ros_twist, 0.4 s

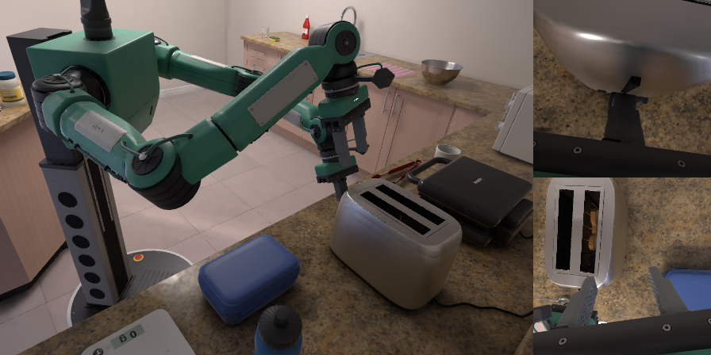R 734 -353 333, 33 -12 -94, -55 -83 -8, 60. L 770 -206 104, 33 -37 -87, -76 -65 -1, 0. Camera 601 -971 648, -5 84 -53, 99 9 5

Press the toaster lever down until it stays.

right_twist: {linear: {x: 0.000, y: 0.001, z: 0.001}, angular: {x: 0.00, y: 0.00, z: 0.00}}
right_gripper: {position: 0.060}
left_twist: {linear: {x: -0.055, y: 0.061, z: 0.118}, angular: {x: -0.01, y: 0.01, z: 0.00}}
left_gripper: {position: 0.062}
